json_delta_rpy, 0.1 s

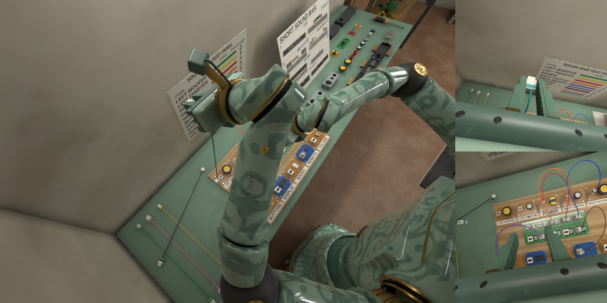R 566 53 289, 49 9 -87, 17 -98 0, 44. L 644 264 545, 83 15 -54, 17 -98 0, 17. Base. Camera 357 392 869, 40 -28 -87, -66 -75 -6

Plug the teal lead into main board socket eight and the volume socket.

{"left": {"position": {"x": 2.5, "y": -22.5, "z": 8.7}, "grip": 0.00}}
